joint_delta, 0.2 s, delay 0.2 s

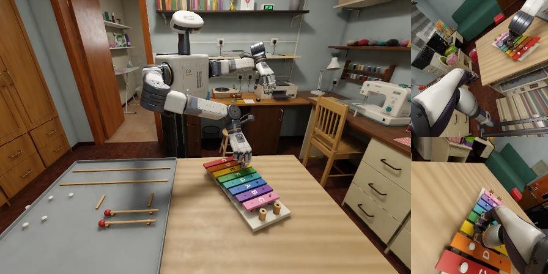R joints 87 32 -108 99 46 -75 101, 602 -142 65, 0 0 -100, 93 -37 0, 5, tips 16 36 125, 24 57 125, 6 54 124, -10 43 56, -22 42 51. L joints 98 67 -74 129 -94 75 -144, 450 201 309, 0 0 -100, -88 48 0, 96, tips 15 12 123, 21 -106 124, 4 -106 125, -13 -107 122, -28 -104 102. Torso joints 706. Base. Camera 974 -717 533, -65 62 -45, 69 72 -1

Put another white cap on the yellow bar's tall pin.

R500500500500500500500507t499495500i500505500m500505500r500499500l500500500 B500500500
